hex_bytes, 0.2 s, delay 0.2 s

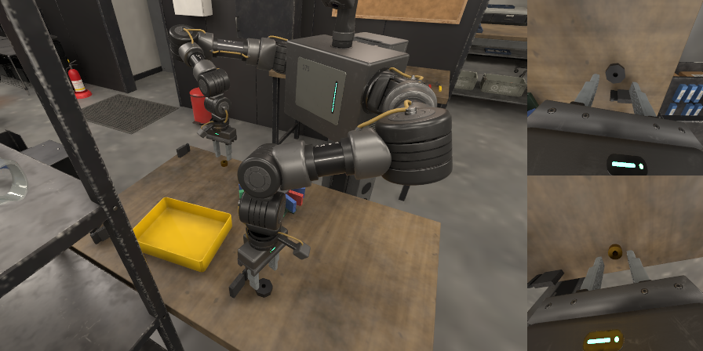R -164 595 927, 0 100 0, -88 0 47, 42. L -5 568 380, 0 100 0, -66 0 -75, 55. Base. Camera 641, -1 60 80, 100 1 0

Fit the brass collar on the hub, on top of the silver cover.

80380384C8027F88039EC800800800800800800807800800800
